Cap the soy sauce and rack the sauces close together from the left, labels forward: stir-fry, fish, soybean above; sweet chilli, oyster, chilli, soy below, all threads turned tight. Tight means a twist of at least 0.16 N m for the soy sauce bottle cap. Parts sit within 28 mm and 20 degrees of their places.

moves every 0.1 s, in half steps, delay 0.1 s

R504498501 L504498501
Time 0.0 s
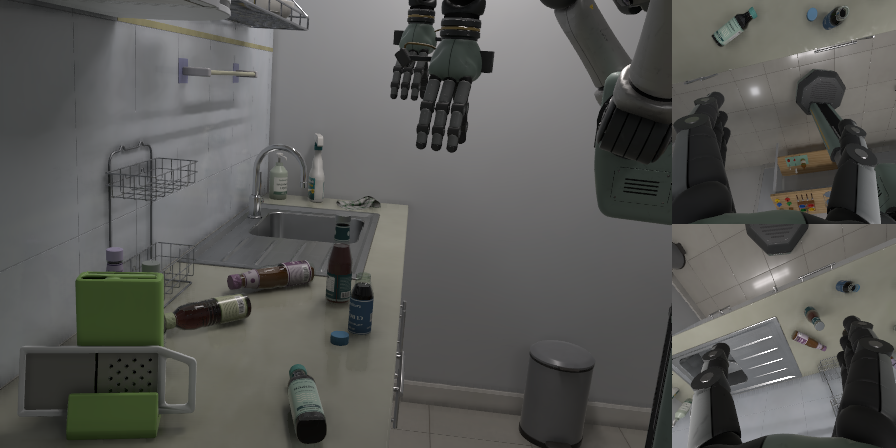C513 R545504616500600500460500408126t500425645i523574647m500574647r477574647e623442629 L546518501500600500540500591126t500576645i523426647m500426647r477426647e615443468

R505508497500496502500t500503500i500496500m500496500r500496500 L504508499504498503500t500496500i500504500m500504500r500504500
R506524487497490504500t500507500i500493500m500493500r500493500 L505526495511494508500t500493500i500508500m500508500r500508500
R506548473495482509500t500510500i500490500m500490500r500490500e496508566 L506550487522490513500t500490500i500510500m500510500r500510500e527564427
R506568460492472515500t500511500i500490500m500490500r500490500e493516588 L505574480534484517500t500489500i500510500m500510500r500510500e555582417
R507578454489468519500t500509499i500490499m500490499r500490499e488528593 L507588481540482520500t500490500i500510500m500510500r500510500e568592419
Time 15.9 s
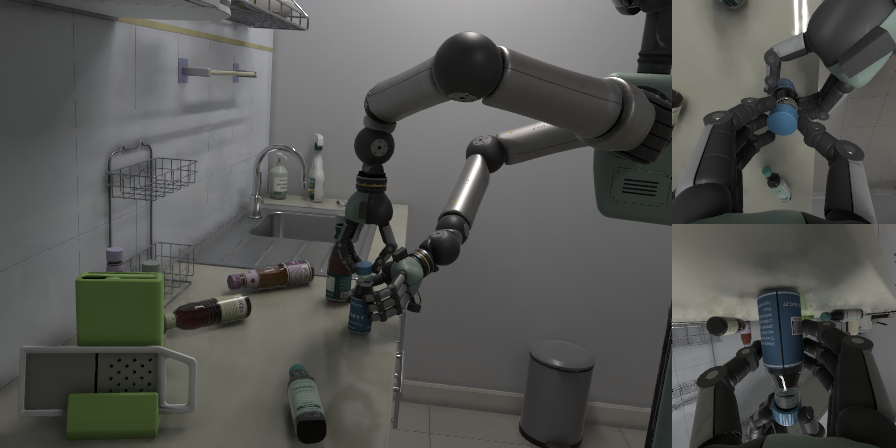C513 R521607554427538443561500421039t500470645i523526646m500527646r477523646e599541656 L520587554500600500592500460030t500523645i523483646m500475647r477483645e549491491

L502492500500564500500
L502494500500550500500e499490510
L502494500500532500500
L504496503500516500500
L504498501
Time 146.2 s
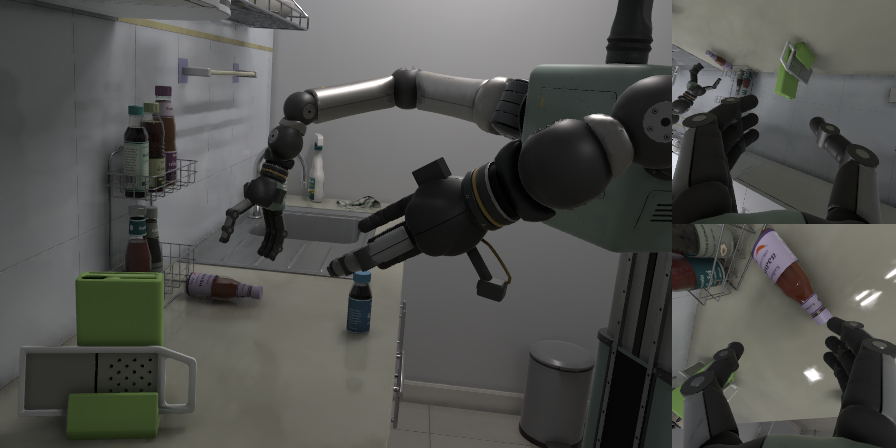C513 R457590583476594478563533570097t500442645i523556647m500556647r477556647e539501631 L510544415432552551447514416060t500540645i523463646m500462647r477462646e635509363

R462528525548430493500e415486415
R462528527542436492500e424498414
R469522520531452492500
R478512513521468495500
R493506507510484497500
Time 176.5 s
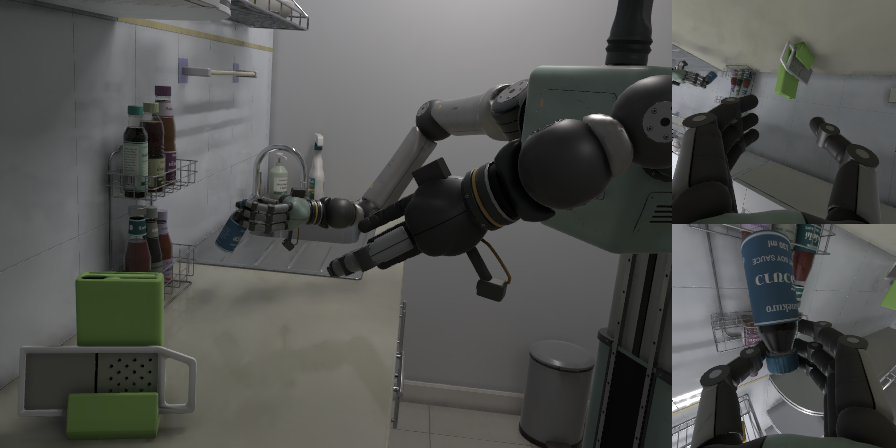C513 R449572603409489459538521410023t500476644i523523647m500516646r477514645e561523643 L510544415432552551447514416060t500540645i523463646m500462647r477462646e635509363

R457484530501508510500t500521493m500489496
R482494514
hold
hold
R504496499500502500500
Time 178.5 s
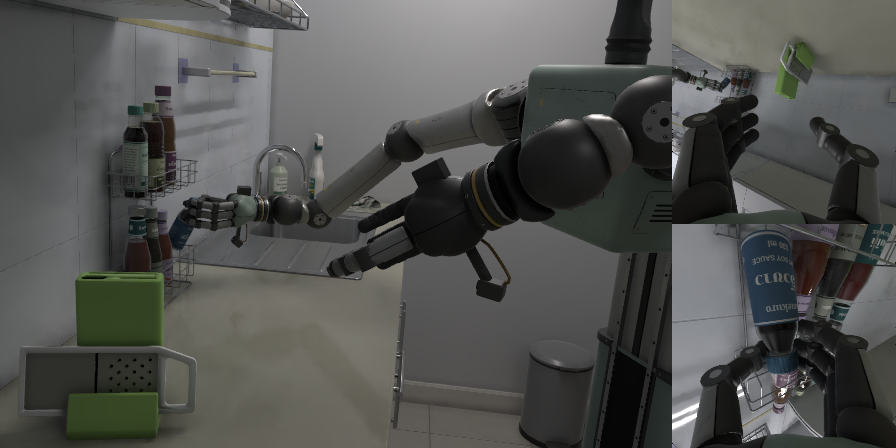C513 R421578610410495456543518411023t500476644i523523647m500516646r477514645e544535630 L510544415432552551447514416060t500540645i523463646m500462647r477462646e635509363

R473526502497502477500
R475516502498502471500
R477516503497500465500
R479516503497500465500t500519493
R479516503499500465500
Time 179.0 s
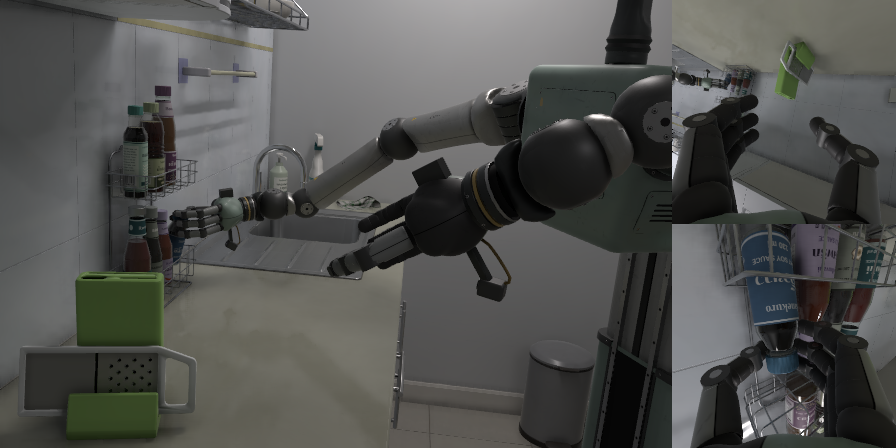C513 R413586611412518456546503411023t500476644i523523647m500516646r477514645e541531630 L511544415432552551447514416060t500540645i523463646m500462647r477462646e635509363

R481516503498500469500
R488514502497500477500
R494516499500500486500
R498514498
R502510500500502498500
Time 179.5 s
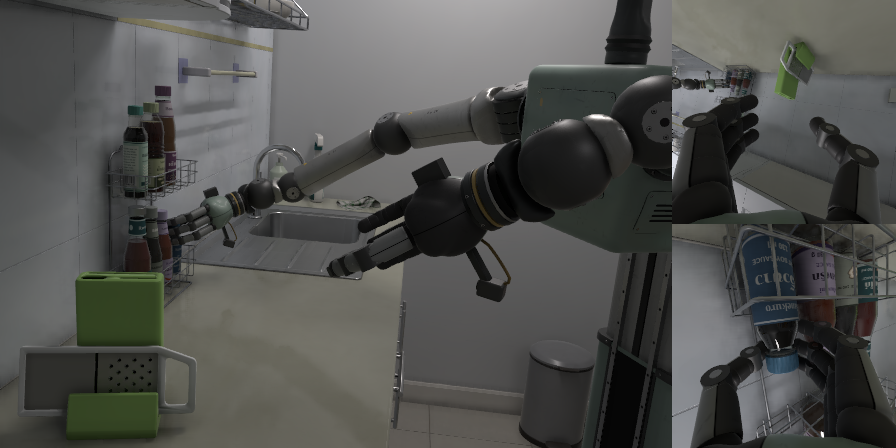C513 R410591611417533455546494411023t500476644i523523647m500516646r477514645e537529627 L510544415432552551447514416060t500540645i523463646m500462647r477462646e635509363

R504506501t500519494i500481493m500490497
R504502499500500500500
R504502499
hold
Rm500492497
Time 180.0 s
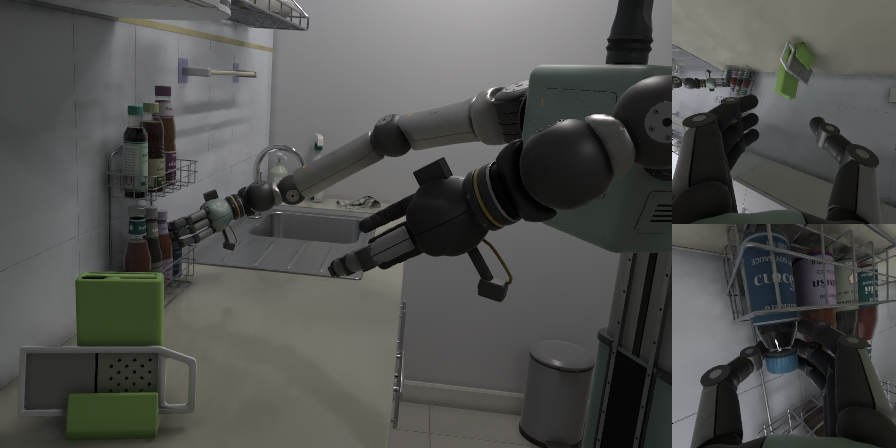C513 R410592611417534455545494411023t500475644i523522647m500515646r477514645e536530626 L511544415432552551447514416060t500540645i523463646m500462647r477462646e635509363

hold
Rt500510497i500491497m500496498r500496498
R502500500t500500499i500499500m500499500r500499500
Rt500499500i500501500m500501500r500501500
R502498500
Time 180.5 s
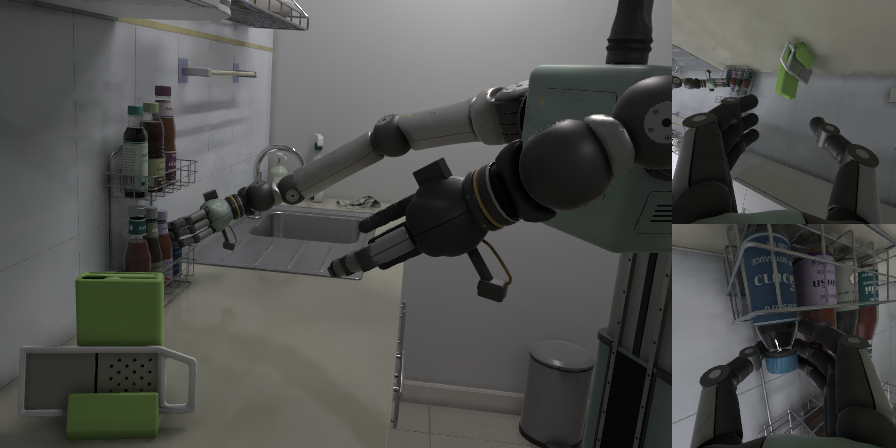C513 R410592611417534456545494411025t500473644i523524647m500516646r477515645e536530626 L511544415432552551447514416060t500540645i523463646m500462647r477462646e635509363

R504496501t500499500i500501500m500501500r500501500
Rm500501500r500501500
R506494503t500495500i500505500m500505500r500506500
R511492506t500490501i500508500m500514500r500514501e498494502
R527492512500500502500i500508500m500518500r500515501
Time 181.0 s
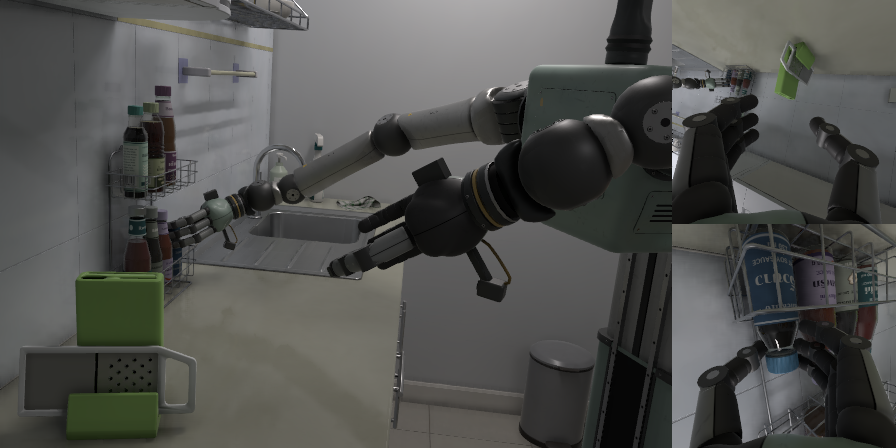C513 R411592612417534456545494411035t500469644i523528647m500522647r477521646e537529627 L510544415432552551447514416060t500540645i523463646m500462647r477462646e635509363

R545488521t500494501i500505500m500514500
R568486534t500499500m500505500r500506500
R585480543t500501500r500503500
R596476546t500502500m500498500
R598472547
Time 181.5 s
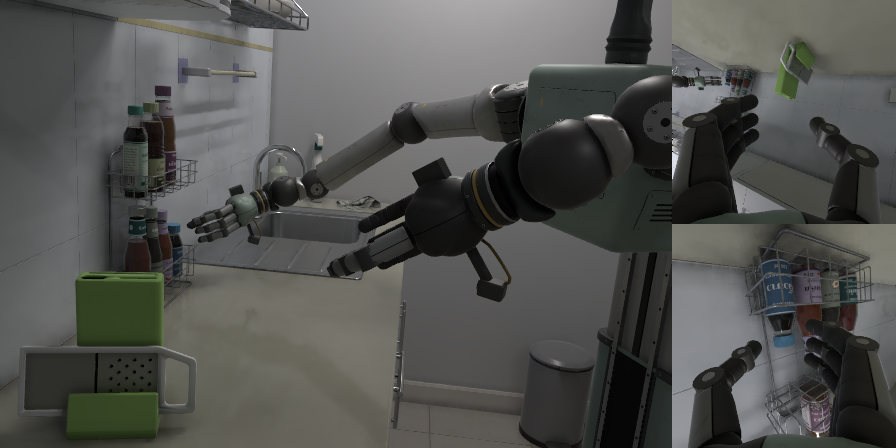C513 R429588621417533456545494411051t500465645i523533647m500533647r477532646e553521640 L511543415432552552447514416060t500540645i523463646m500462647r477462646e635509363

R595470544
R593468544
R578472536
R555478524
R532488513
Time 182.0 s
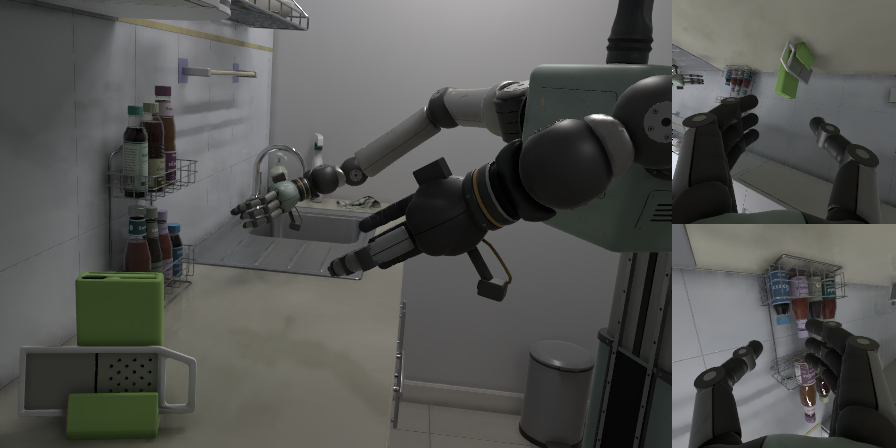C513 R450581632417533456545494411049t500466645i523533647m500533647r477532646e572512648 L511543415432552551447514416060t500540645i523463646m500462647r477462646e635509363

hold
R504498501
hold
hold
hold
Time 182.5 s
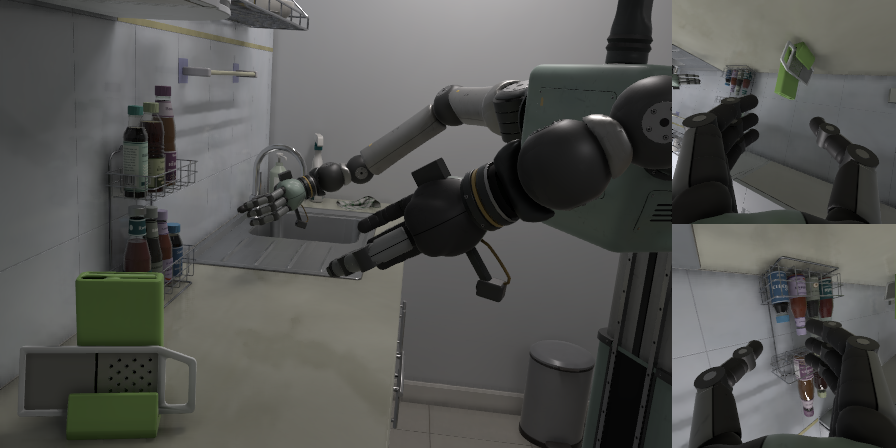C513 R452581632417533455545494411049t500466645i523533647m500533647r477532646e574512648 L510544415432552551447514416060t500540645i523463646m500462647r477462646e635509363

hold
hold
hold
hold
hold
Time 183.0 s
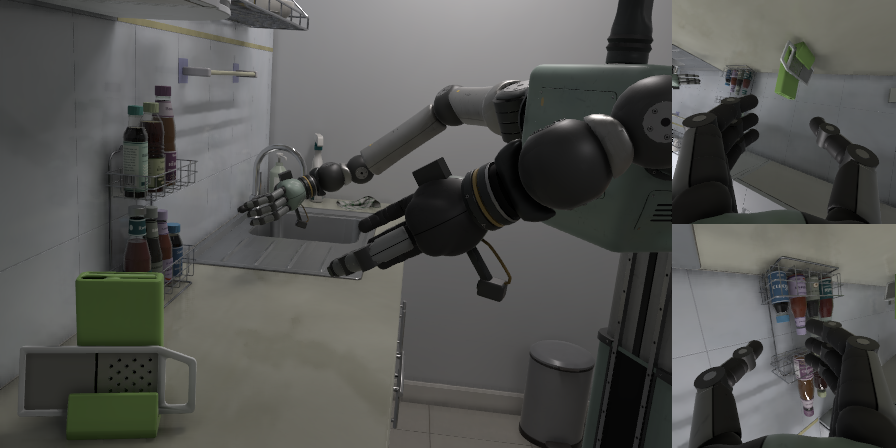C513 R452581632417533455545494411049t500466645i523533647m500533647r477532646e574512649 L510544415432552551447514416060t500540645i523463646m500462647r477462646e635509363

hold
hold
hold
hold
hold
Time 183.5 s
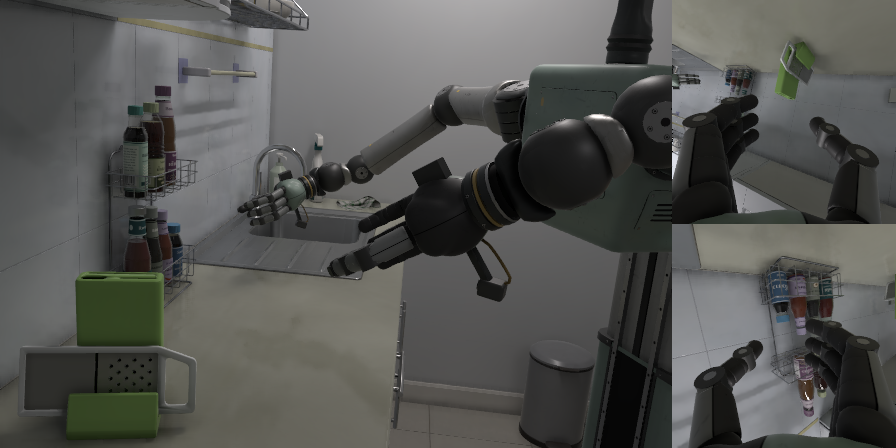C513 R452581632417533455545494411049t500466645i523533647m500533647r477532646e574512648 L511544415432552551447514416060t500540645i523463646m500462647r477462646e635509363

done
